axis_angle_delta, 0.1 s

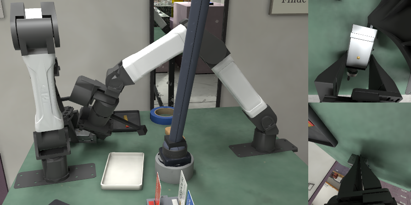R 210 168 868, 55 30 -78, -84 21 -50, 3. L 239 243 867, -6 -21 -98, -97 24 1, 54. Camera -636 207 1317, 90 -22 -37, -23 -97 0

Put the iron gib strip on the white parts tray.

right position: 0.0 -0.1 0.0; rotation: 0.95 -0.29 0.08 0.3; gripper: 0.0
left position: 0.0 0.0 0.0; rotation: -0.97 -0.07 -0.21 0.1; gripper: 4.3
